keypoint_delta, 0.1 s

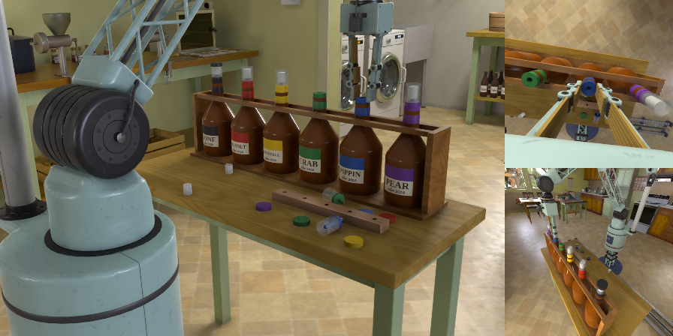R 304 282 1502, 0 100 0, 73 0 -68, 37. Camera 586, -1 32 95, 100 3 0

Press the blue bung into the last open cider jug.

R500514500528500474473500525
